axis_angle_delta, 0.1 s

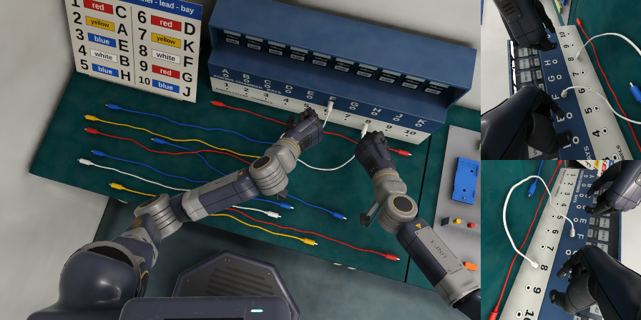R 575 -238 128, 76 -32 -56, 41 91 4, 13, tips 15 27 124, 16 66 126, 6 44 73, -10 40 66, -21 39 59. L 572 -28 155, 75 35 -56, -45 89 -4, 13, tips 15 -27 124, 15 -66 125, 7 -44 74, -10 -40 66, -22 -39 59. Base. Camera 149 -10 1148, 27 9 -96, 29 -96 -1

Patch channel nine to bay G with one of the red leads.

right position: -0.5 -1.2 -0.8; rotation: -0.02 -0.01 -1.00 9.0; gripper: 1.2; thumb: 0.0 0.0 0.0; index: 0.0 0.0 0.0; middle: 0.0 -0.1 0.1; ring: 0.0 0.0 0.0; little: 0.0 0.0 0.0
left position: -0.6 3.2 -0.8; rotation: 0.01 0.00 1.00 9.0; gripper: 1.3; thumb: 0.0 0.0 0.0; index: 0.0 -0.1 0.0; middle: 0.0 0.0 0.0; ring: 0.0 0.0 0.0; little: 0.0 0.0 0.0
